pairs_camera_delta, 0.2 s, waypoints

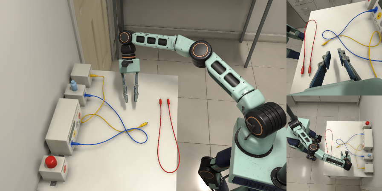R -58 9 1421, 5 98 18, -99 6 -8, 31. Base. Camera 1184, 1 -64 -77

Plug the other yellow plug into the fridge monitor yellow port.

position x=+13 y=+16 z=-11 rotation rx=+0.1 ry=-8.6 rz=-11.1 grip=-1 | base forward=+0 left=+0 turn_left=+0.0
